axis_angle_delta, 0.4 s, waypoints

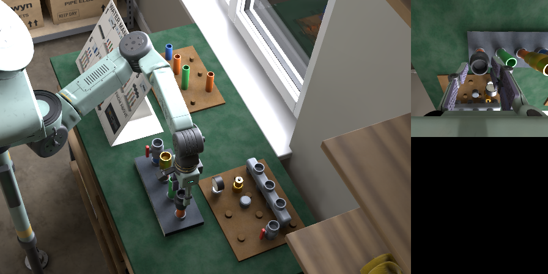R 561 -255 901, 0 0 -100, 2 100 0, 47. Base. Camera 121 -1113 2431, 30 53 -79, 91 -40 8

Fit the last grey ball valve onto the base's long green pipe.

position: 4.6 -2.6 2.6; rotation: 0.23 -0.55 -0.80 1.3; gripper: 5.5
base: 0.0 0.0 0.0
